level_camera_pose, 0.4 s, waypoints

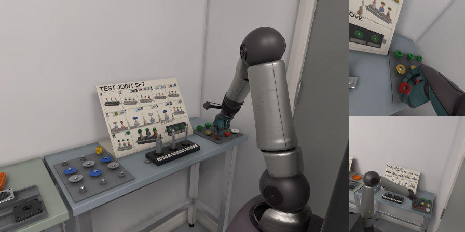R 221 415 965, 0 100 0, -5 0 100, 28, tips 15 26 124, 24 69 126, 6 68 125, -10 40 65, -21 39 58. Base. Camera 428, 1 32 95, 100 -3 0
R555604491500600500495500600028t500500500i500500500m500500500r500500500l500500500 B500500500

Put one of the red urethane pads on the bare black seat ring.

R555598491500600500495500600012t501510498i499494499m500494499r500500496l501501496
